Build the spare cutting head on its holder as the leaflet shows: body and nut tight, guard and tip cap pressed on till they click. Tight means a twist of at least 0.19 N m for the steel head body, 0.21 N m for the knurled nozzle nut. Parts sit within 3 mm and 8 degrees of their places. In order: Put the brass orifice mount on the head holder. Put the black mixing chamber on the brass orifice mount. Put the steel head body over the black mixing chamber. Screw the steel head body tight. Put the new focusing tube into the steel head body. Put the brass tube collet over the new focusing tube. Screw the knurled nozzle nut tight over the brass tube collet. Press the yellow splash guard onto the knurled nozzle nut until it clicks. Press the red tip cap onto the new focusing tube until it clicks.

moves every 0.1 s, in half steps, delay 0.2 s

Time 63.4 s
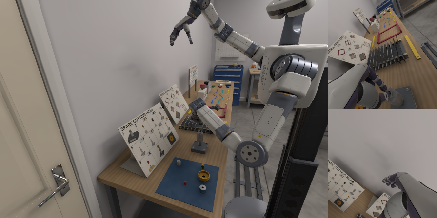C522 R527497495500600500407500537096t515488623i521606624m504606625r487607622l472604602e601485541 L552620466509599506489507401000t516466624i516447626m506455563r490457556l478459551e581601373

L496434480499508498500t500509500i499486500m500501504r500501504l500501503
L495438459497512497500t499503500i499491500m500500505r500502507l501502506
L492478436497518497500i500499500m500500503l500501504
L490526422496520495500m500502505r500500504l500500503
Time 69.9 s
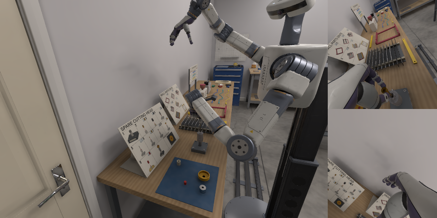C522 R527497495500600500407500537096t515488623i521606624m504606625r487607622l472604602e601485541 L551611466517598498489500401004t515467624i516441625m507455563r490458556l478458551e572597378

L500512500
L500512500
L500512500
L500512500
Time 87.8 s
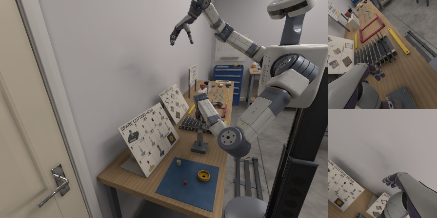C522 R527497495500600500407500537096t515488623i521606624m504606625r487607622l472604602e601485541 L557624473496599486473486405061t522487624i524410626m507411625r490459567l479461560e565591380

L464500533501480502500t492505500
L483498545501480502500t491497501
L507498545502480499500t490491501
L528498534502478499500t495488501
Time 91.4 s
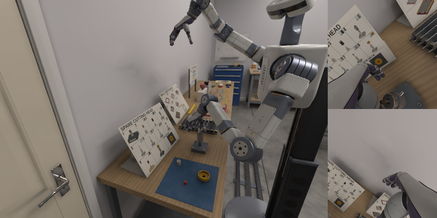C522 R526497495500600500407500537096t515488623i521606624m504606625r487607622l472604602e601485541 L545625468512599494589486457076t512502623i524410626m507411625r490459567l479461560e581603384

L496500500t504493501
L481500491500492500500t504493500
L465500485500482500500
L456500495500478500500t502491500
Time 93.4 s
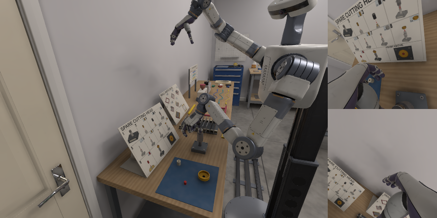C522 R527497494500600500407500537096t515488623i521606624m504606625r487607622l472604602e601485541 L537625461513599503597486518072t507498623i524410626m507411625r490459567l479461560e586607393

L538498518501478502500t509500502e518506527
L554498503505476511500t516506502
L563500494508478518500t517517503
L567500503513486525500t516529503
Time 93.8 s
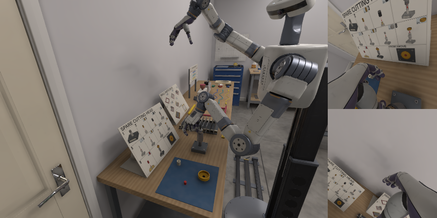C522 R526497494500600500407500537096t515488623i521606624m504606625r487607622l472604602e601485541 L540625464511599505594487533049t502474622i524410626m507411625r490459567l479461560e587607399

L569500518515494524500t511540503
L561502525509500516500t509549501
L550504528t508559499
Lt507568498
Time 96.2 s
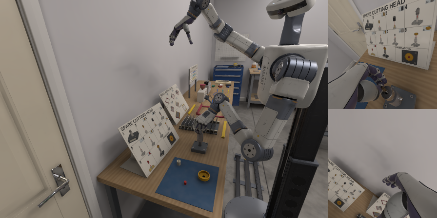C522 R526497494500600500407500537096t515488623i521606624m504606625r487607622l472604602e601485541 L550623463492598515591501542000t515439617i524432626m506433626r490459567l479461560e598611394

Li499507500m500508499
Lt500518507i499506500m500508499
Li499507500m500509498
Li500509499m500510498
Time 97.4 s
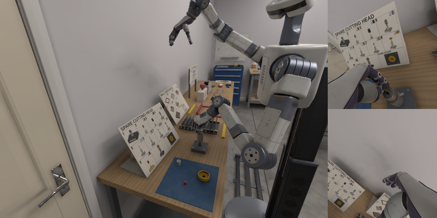C522 R526497494500600500407500537096t515488623i521606624m504606625r487607622l472604602e601485541 L549623464501599517599501488000t512443618i525443627m507439628r490459565l479461558e590606378

L518502507501572497500i490518492
L518502501499570498500i491518492r500500497l501499498
L516502497499570498500t506487492i494520491r499500497l500500498
L515502494499568498500l500500498
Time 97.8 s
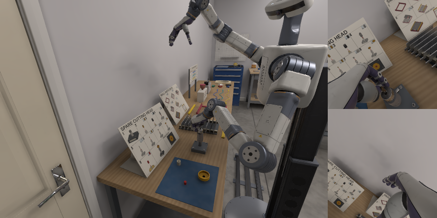C522 R526497496500600500407500537096t515488623i521606624m504606625r487607622l472604602e601485541 L549623466509599514582501443000t511440616i522443626m506438628r491460561l479461555e582598366

L513504494499568498500r500499497l500500498
L512504493499568498500l500499498
L514502492499568498500i500523490r500499498
L514502492499568498500r499499498l500499499
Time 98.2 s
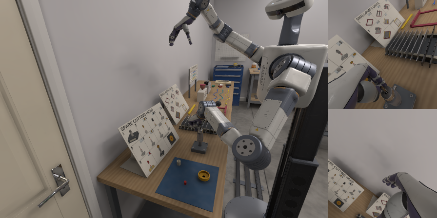C522 R526497496500600500407500537096t515488623i521606624m504606625r487607622l472604602e601485541 L549623467514599508546500411000t511440616i519442627m505438628r490459558l479460553e572589361

L516504491499568498500l500499499
L517504488498568496500t506487492r500499499
L510502487499568498500i494521491r500499499l500499500
L507502486499570498500
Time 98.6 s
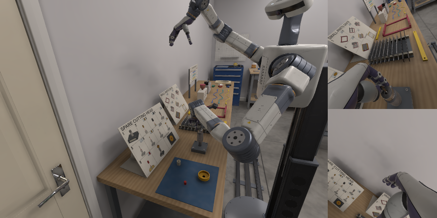C522 R526497496500600500407500537096t515488623i521606624m504606625r487607622l472604602e601485541 L550623467516599500501500400000t513440616i525443627m506438628r490458556l478459551e564582363

L505502487500568500500
L503502486498568501500i491518492
L501502487498568501500
L499502487498568501500
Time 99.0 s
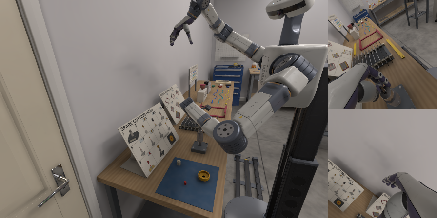C522 R527497496500600500407500537096t515488623i521606624m504606625r487607622l472604602e601485541 L552623467515599493454501411000t512439616i529446626m506438628r490457556l478458551e558580372

L496502486501566502500i495521490
L494502487501568502500
L494502487499568503500
L494504485499566503500
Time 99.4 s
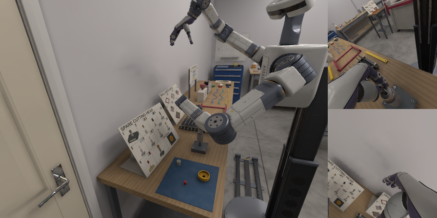C522 R527497496500600500407500537096t515488623i521606624m504606625r487607622l472604602e601485541 L553623467511598486418501443000t512439616i524444627m506438628r490457556l478458551e553579385

L492502486499566503500e482476549
L491502489501568502500i494520491e473456549
L487502490500550500500e475456533
L484502489e486474513
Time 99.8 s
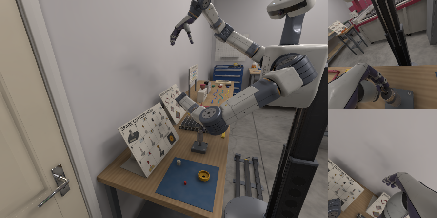C522 R527497496500600500407500537096t515488623i521606624m504606625r487607622l472604602e601485541 L554623467502598483401500488000t514439616i525445626m505438628r490457556l478458551e549575397

L484502489501506502500t502492496i493518493m500511494r500499499l500500499
Lt501500500i494513495m500507497r500499498l500499498
L494502496500500500500t499507504i497509496m500503499
Lt500507504m500503498r500499500l501500500
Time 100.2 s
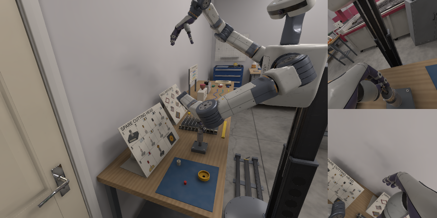C522 R528497496500600500407500537096t515488623i521606624m504606625r487607622l472604602e601484541 L554623467500598482400500504000t516438616i525444627m505449624r490457555l478458550e546570402

Lr500500501
Lt499506503
Lt499506502i498508497l500500501
L499500498500500500500
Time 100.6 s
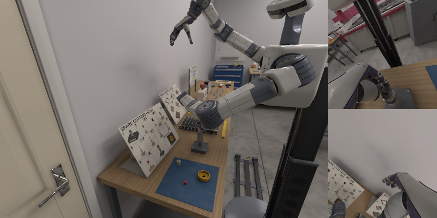C522 R527497495500600500407500537096t515488623i521606624m504606625r487607622l472604602e601484541 L554624467500598482400501504000t516439617i526445626m505449624r490456555l478458550e546570403

Lt498506502
Lm500502499
Lt498506502i498506498
hold
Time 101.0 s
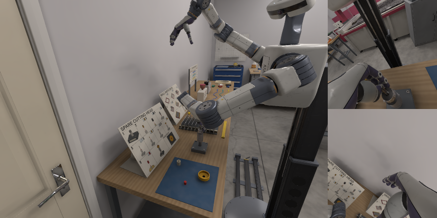C522 R527497495500600500407500537096t515488623i521606624m504606625r487607622l472604602e601484541 L555624467500598481400501504000t516440616i526447625m505449623r490457555l478458551e546570403

L500500500500500500500
hold
hold
Li498504499
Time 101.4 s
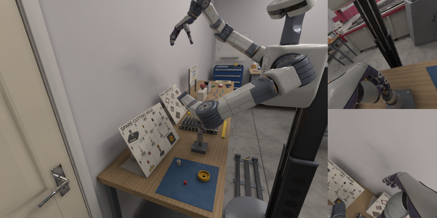C522 R527497495500600500407500537096t515488623i521606624m504606625r487607622l472604602e601484541 L555624467500598481400501504000t516442616i526449625m505450623r490457555l478458551e546570403

Lt498505502
L493500499t497506503i499504499r500500501
L482500493503498501500t497516506i500496501m500493502r500501502l501502502
L475500489503494503500t496532507i501484502m499480503r500502506l502503504
L480500489501490502500t497538507i500480501m500475503r500503508l500502506
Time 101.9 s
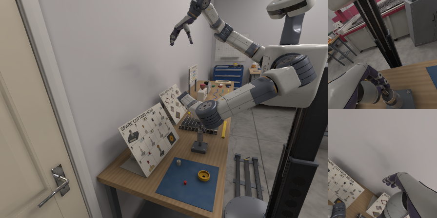C522 R527497495500600500407500537096t515488623i521606624m504606625r487607622l472604602e601484541 L555624467500598481400501504000t516442616i527448625m505450623r490457556l478458551e546570403

L483500492500480500500t497543508i501483500m499479502r500502507l500501504
L475500493501452502500t499549508i500489499m501490500r500501505
L468502492501424502500t501551508i498495499l500500502
L465502489501404502500t502555507i497498499m502499500
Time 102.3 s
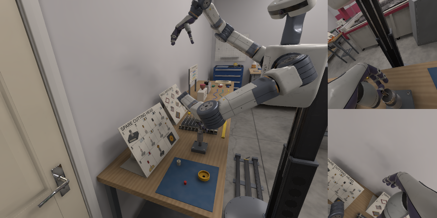C522 R529496496500600500407500537096t515488623i521606624m504606625r487607622l472604602e601485541 L556623467501598482400500497005t514448615i528429627m504427626r490460564l478460556e547571400

L462504484501396502500t503560506e519508393
L461506476503392501500t504559505l501500502e525504388
L464508468502392499500t506558504i499501500
L470510461500394500500t508558503
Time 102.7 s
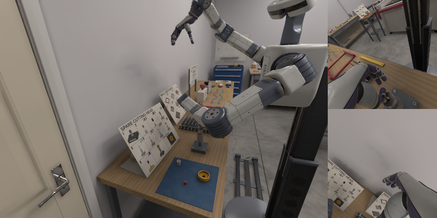C522 R528497497500600499407500537096t515488623i521606624m504606625r487607622l472604602e602485541 L556623470510598485420499441017t514456617i525424626m506424626r490460566l478461558e549574386

L476510456498406501500t510557504i499501500m500501500
L487510455500444500500t511556504
Lt513556504
L503510457t512556503
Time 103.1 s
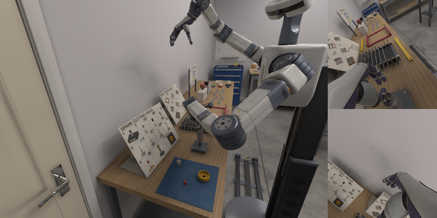C522 R527497498500600499407500537096t515488623i521606624m504606625r487607622l472604602e601485541 L552622471517599497480501402015t515455618i524425626m506425626r490460566l479461560e555575368

hold
Lt505538507i500505500m500504500
Lt499522507i500506500m500505500
L506508460496500500500t497518507i500506500m500506500
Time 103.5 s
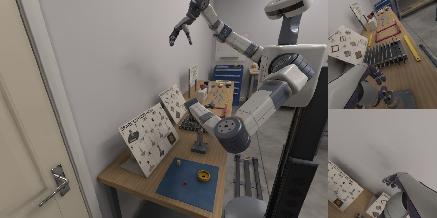C522 R526498498500600499407500537096t515488623i521606624m504606625r487607622l472604602e601484541 L550623471517599500489502401012t518453619i524425626m506425626r490460566l479461560e557575366

Lt498519508i500506500m500506500
Lt499519509i500506500m500506500
Lt500519510i500506500m500506500
Lt501518510i500506500m500506500
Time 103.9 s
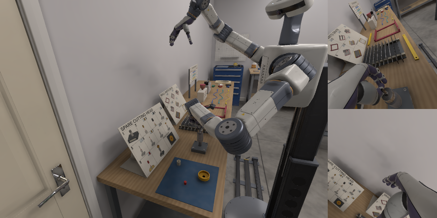C522 R526497496500600500407500537096t515488623i521606624m504606625r487607622l472604602e601484541 L551623468517598499489501401000t515443615i524432626m506432626r490460566l479461560e557575365

Lt501518509i500507499m500507499
Lt501516508i500507499m500508498
L505504482i499508499m500509498
hold
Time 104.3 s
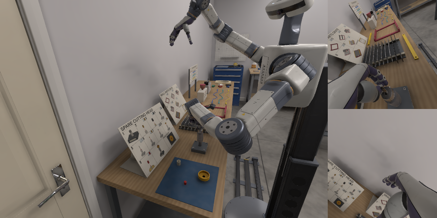C522 R526497496500600500407500537096t515488623i521606624m504606625r487607622l472604602e601484541 L551623468517598499489500401000t514440616i524438626m506435627r490460566l479461560e557575365

Li499508499m500510498
L505506482498502501500i499509499m500510498
L505506482498522501500m500511497
L505506482498548501500m500512497
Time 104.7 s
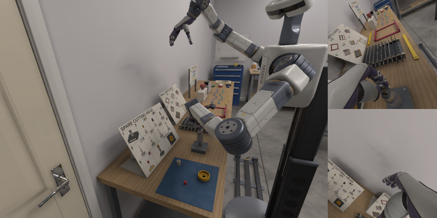C522 R526497496500600500407500537096t515488623i521606624m504606625r487607622l472604602e601484541 L551623468517598499489501401000t514440617i525441627m506436628r490460566l479461560e557575365

L506506484498564501500t501515506i498508497m500510495
L504506483498566501500t503503501i496514495m500516492r500499498l500500498
L501506482498552501500t504491495i494519492m499521488r500500497
L498506481498536501500t505486492i494521490m498524487l500500497
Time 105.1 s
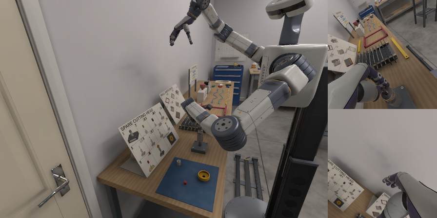C522 R527497496500600500407500537096t515488623i521606624m504606625r487607622l472604602e601484541 L551623468516599494462501408000t514441617i525444627m506438629r490460566l479461560e554575371

L496504482498526501500i495522490m498524487r500500497
L495506485498522501500r500500497l501499498
L494504485498522501500r500500497l501499498
L494504485500524500500r500500497l501499498
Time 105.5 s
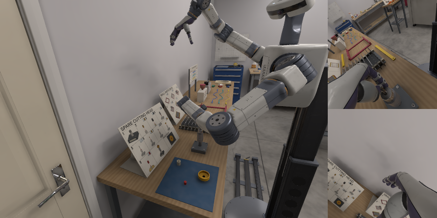C522 R527497496500600500407500537096t515488623i521606624m504606625r487607622l472604602e601484541 L552623468513599489436500423000t513440616i524444627m509438628r490460563l479461557e551574378

L494504485501538502500i492520491l500500498
L494504487501554502500r500499497l500500498
L494504487501564502500l500500498
L493504488501566502500l500500498e483482556
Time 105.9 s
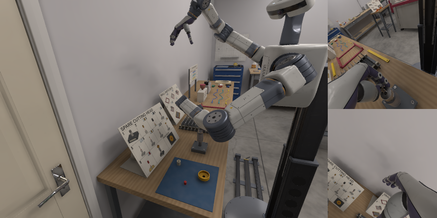C522 R527497496500600500407500537096t515488623i521606624m504606625r487607622l472604602e601484541 L553623467511598486422500437000t513439616i526445626m507438628r491460559l479459554e550574384

L491504489501566502500i496523490r499499499l500499498
L490504491499566503500r499499499
L490504491499554503500l500499499
L487502490501536502500i493522490r500499499
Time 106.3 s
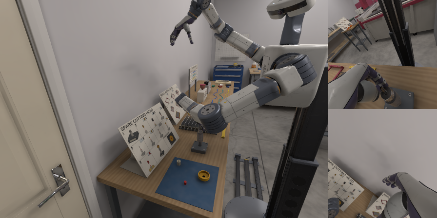C522 R527497496500600500407500537096t515488623i521606624m504606625r487607622l472604602e601484541 L553623467504598483402501479000t513439616i523444627m506438628r490459557l479459552e547571396

L486502493501524502500i492520491r500499499e491482515
L487502495501522502500t505492495i493518492m499522488r500499499e487474515
L487502495500522500500t504495498i494516493m499520490e487472515
L485502496500522500500t505488493i492520491m496524487e490476513
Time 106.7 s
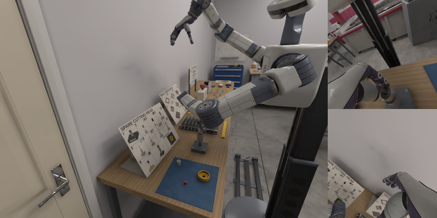C522 R527497495500600500407500537096t515488623i521606624m504606625r487607622l472604602e601484541 L554623466499598482400500509000t513439616i527446627m506438628r490458556l478458551e546569403

L485502496503514501500t504487492i494522490e492482508
L485502496503506501500m495525487
hold
hold
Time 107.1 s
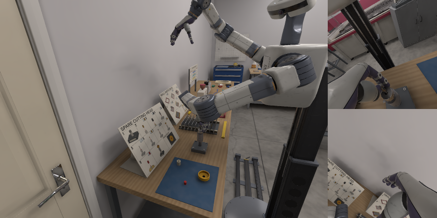C522 R528497495500600500407500537096t515488623i521606624m504606625r487607622l472604602e601484541 L554623466496598482403500523000t515440617i526445627m511437629r490457556l478458551e544564406

L496502500500500500500t506487492
Lm500525486
hold
hold
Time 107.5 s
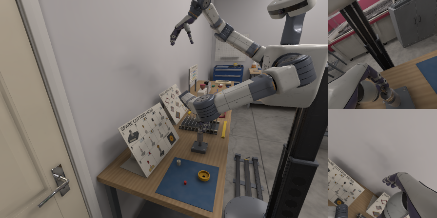C522 R527497495500600500407500537096t515488623i521606624m504606625r487607622l472604602e601484541 L554623466496598482403501524000t512439616i524446626m505438629r490457556l478458551e544564406

Lm501522488
L485502500503498501500t503494496i496515492m501511493r500500501l500500501
L480502500503494501500t500515505i500499497m501497499r500501502l501502502
L481500497503490501500t498536509i501484498m501483501r500502505l501502504
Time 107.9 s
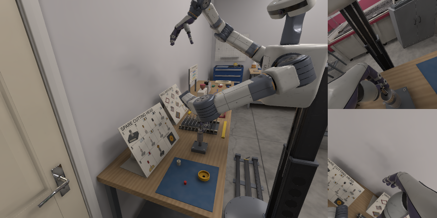C522 R527497495500600500407500537096t515488623i521606624m504606625r487607622l472604602e601484541 L554623466496598481403501524000t515439616i524447626m504448624r490457556l478458551e544564406

L483500496503484501500t499542510i501482499m502479502r500502508l501502507
L483502496503458501500t499548510i501483500m500481503r500501507
L479502496503428501500t500552508i499490500m501489501
L472504495503408501500t499558506r500500502l500500502e506512419
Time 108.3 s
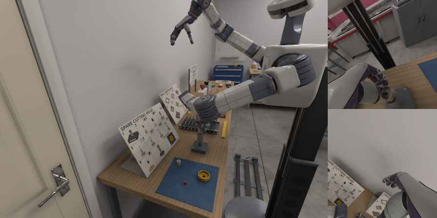C522 R528497496500600500407500537096t515488623i521606624m504606625r487607622l472604602e601484541 L554623466497598482402500518000t516443616i526434624m505436624r490459561l479461555e544565405

L464506492500398500500t501556505i498499500e509506402
L460506485500394500500t500555505r500500501e516506392
L460508478501394502500t504553504i499501501e523504387
L463508470501394502500t505555504
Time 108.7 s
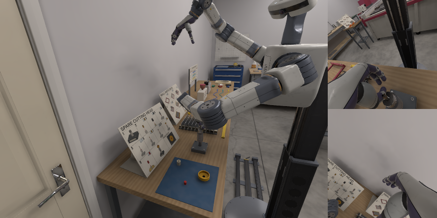C522 R529496496499600500407500537096t515488623i521606624m504606625r487607622l472604602e601484541 L556623468507598483408500460014t515454617i525424624m506425625r490460565l479461559e545567391

L474514466500400500500t505554503
L487518466499438498500t505553503
L503524477501476497500t499534498
Lt498487502
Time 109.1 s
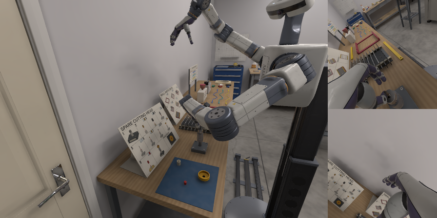C522 R527497497500600499407500537096t515488623i521606624m504606625r487607622l472604602e601484541 L551620468514599492459499409038t515478623i524425625m506425625r490460566l479461559e549567371

Lt497474503
L501500508t500475502
Lt499486499
Lt499502499i500505500m500505500
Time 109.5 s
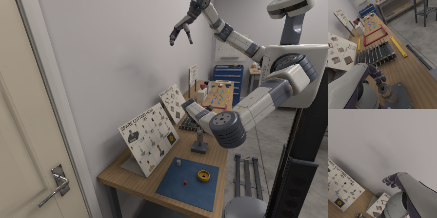C522 R527497495500600500407500537096t515488623i521606624m504606625r487607622l472604602e601484541 L551624465516599494469500405055t516495625i524425625m506425625r490460566l479461559e552568367

Lt499497500
Lt499496500i500505500m500505500
Lt500495500i500505500m500505500
Lt500494500i500505500m500505500
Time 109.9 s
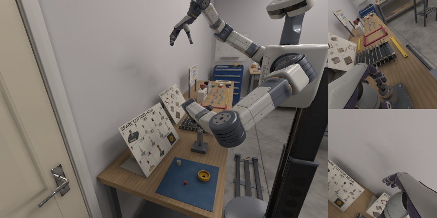C522 R527497495500600500407500537096t515488623i521606624m504606625r487607622l472604602e601484541 L551624465516599494469500405041t515485624i524429625m506429625r490460566l479461559e552568367

Lt500495500i500505500m500505500
Lt500495500i500505500m500505500
Lt500495500i500505500m500505500
Lt500494500i500501500m500500499
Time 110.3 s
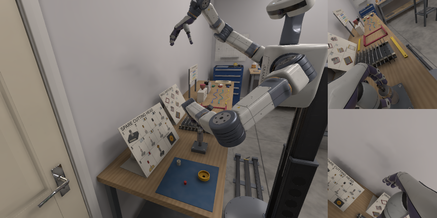C522 R527497496500600500407500537096t515488623i521606624m504606625r487607622l472604602e601484541 L551624466516599494469500405028t515478625i524435625m506434625r490460566l479461559e552568367

Lt500490498i499506498m500505498r500500499
Lt502478493i498512496m499512495r500500497l500500498
Lt503469488i497517494m499517493l501500497
L500500500500502500500t502476491i498514495m500514494r500500497
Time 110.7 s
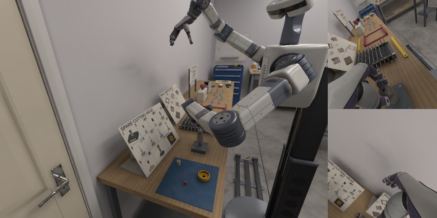C522 R527497495500600500407500537096t515488623i521606624m504606625r487607622l472604602e601484541 L551624466516599494469500405024t515474625i524436626m506435626r490460566l479461559e552568367

L498500501500514500500t502477492r500500497l501499497
L499500503500528500500r500500497
L499498503500532500500i497512496r500500497l500500498
L500498500500532500500t501476492r500500497l500500498
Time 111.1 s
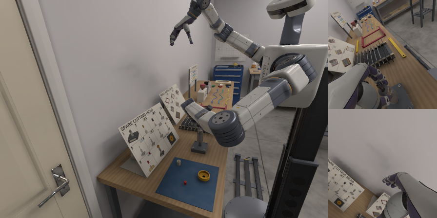C522 R527497495500600500407500537096t515488623i521606624m504606625r487607622l472604602e601484541 L551624466516598493463500407022t516473624i525437625m507436625r490460562l479460556e551568368

L500498500500532500500m499512495l500500498
L500500500500534500500m499513495r500499497l500499498
L501500502500532500500l500499498
L501498502500528500500t501474491i498514495m499513494
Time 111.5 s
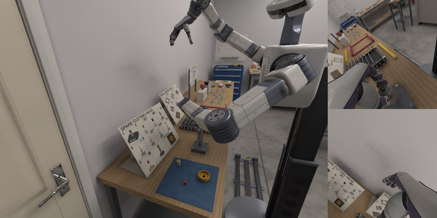C522 R527497495500600500407500537096t515488623i521606624m504606625r487607622l472604602e601484541 L552624466514599490442500419022t516473624i524437625m507436625r490460558l479460553e549569374

L500498500500518500500t500477492i498512496m499512495r499499499l500499499
Lt500476492
Lr499498499
Lt500477492
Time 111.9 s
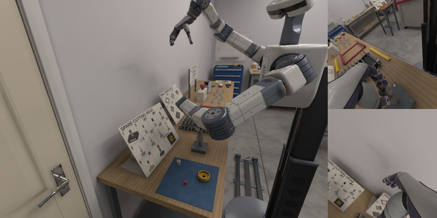C522 R527497495500600500407500537096t515488623i521606624m504606625r487607622l472604602e601484541 L552624466512599488429500430022t516473624i524437625m506436625r490459556l478459551e548569379

L498500501498508501500
L499500503498532501500e488490533
L501498502500554500500t500476492i498513496
L501498502500564500500t500472490i498514495m500514494
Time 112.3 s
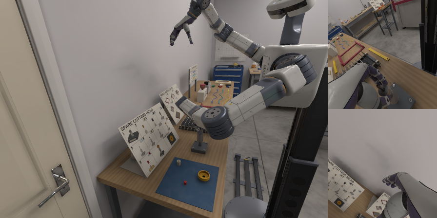C522 R527497495500600500407500537096t515488623i521606624m504606625r487607622l472604602e601484541 L552624466511598487426500433022t516473624i524437625m506436625r490457556l478458551e548569380

L501500502500564500500t501469488i498516494m500516493
L503498501500566500500t501467486i497517493m499517492
L503498501498566501500t501467487
L503498501498566501500i497516494e492484560
